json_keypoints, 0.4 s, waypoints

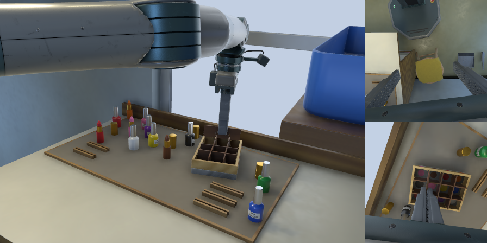R 663 -605 93, 0 0 -100, -99 -16 0, 2. L 355 73 325, 0 0 -100, 0 100 0, 128. Base. Camera -109 -792 419, 87 34 -36, 38 -92 3
{"right": {"points": [663.6, -605.7, 212.6, 674.2, -603.6, 92.6, 652.2, -607.1, 92.6]}, "left": {"points": [355.6, 72.4, 444.6, 355.0, 146.6, 324.8, 355.3, -1.4, 324.5]}, "base": [0.0, 0.0, 0.000]}

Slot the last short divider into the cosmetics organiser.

{"right": {"points": [664.7, -605.9, 211.0, 674.6, -604.2, 91.0, 654.5, -607.2, 91.0]}, "left": {"points": [354.7, 72.2, 445.0, 354.3, 146.3, 325.1, 354.5, -1.7, 325.0]}}
